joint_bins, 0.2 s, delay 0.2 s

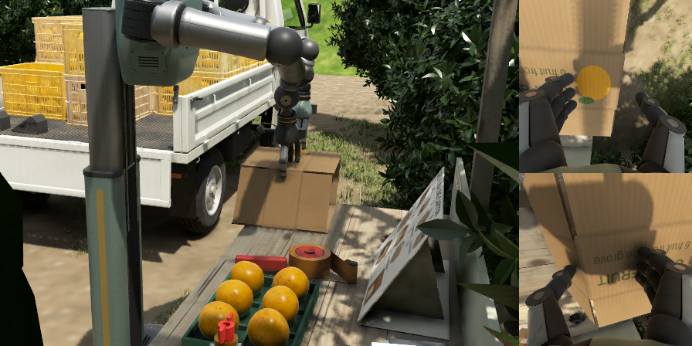R joints 82 3 -108 95 -60 -11 97, 417 110 169, 2 21 -98, 11 97 21, 92, tips 0 -55 145, 23 55 146, 0 55 146, -23 55 146. L joints 74 61 -89 112 -81 -12 43, 444 322 202, 0 1 -100, 12 99 1, 91, tips 0 55 145, 23 -54 146, 0 -53 146, -23 -53 146. Torso joints 863. Base. Camera 544 -1744 683, -11 95 -28, 99 12 3

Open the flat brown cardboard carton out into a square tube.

135 126 123 130 132 116 129 178 128 128 128 128 128 128 128 127 128 128 127 128 131 126 114 123 140 125 125 185 128 128 128 128 128 128 128 128 128 128 128 128 129 128 128 128
